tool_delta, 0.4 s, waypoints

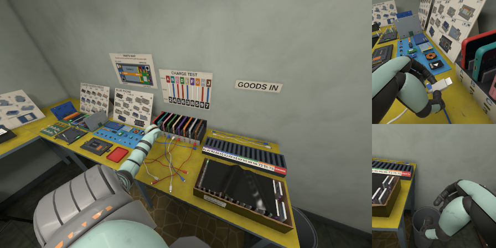R 455 447 -29, -40 82 41, 71 -1 70, 14, tips 14 21 91, 14 58 91, 6 37 62. L -255 582 660, 18 82 54, 93 3 -36, 5, tips 12 -25 91, 16 -47 93, 5 -38 52. Base. Head 44 35. Camera 1462, -2 60 80, 100 4 0

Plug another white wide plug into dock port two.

R500501500t500500500i500501500m500500500 L496496546490492514495t503481489i504520485m500500500 B500500500
